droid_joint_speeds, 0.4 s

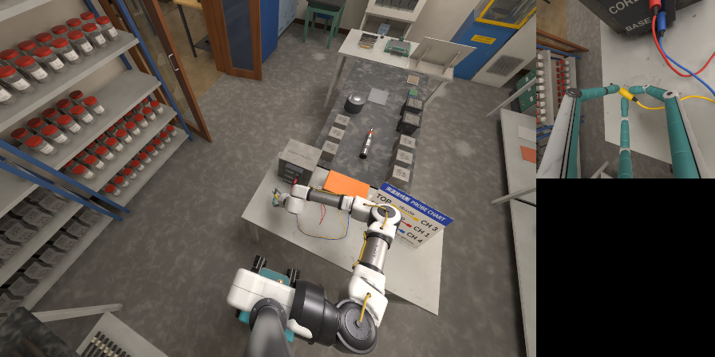R joints 78 21 -107 100 -135 46 54, 514 130 100, 41 41 -82, -58 -57 -58, 18, tips 0 -20 200, 11 7 199, -13 5 199. Torso joints 487. Base. Camera 40 16 1195, 46 16 -87, 33 -94 0

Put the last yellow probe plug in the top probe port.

[0.00, -0.07, 0.21, 0.13, -0.10, 0.65, 0.62, 0.98, 0.000, 0.000, 0.000, 0.000, 0.000, 0.000, 0.000, 0.000, 0.000, 0.000, 0.000, 0.000, 0.000]
